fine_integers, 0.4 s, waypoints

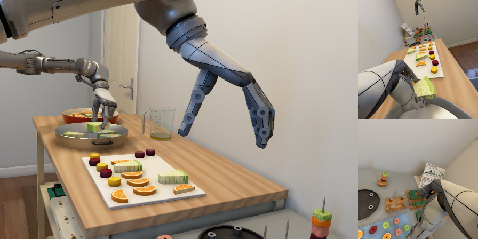R 502 -662 273, 0 0 -100, 71 -71 0, 104, tips 9 -10 133, 25 112 135, 7 113 135, -11 113 131. L 540 165 108, -23 -9 -97, -33 94 -1, 24, tips 14 -23 134, 16 -77 135, 7 -48 67, -11 -47 60. Base. Camera 187 -1065 385, 49 85 -19, 87 -49 7
50183,-66227,27268,-28981,-12046,-45,10370,876,-997,13307,2488,11225,13492,651,11269,13534,-1137,11308,13134,54044,16468,10782,4896,-28490,757,2371,1404,-2272,13360,1595,-7689,13523,695,-4837,6738,-1068,-4705,6024,0,0,0

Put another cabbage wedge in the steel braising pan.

50165,-66264,27239,-28987,-12042,-35,10370,877,-993,13308,2491,11221,13493,655,11266,13535,-1140,11305,13136,49503,24904,9745,6957,-28060,994,869,1304,-3373,13160,1723,-6629,13328,695,-4839,6728,-1067,-4712,6022,-9,17,-1
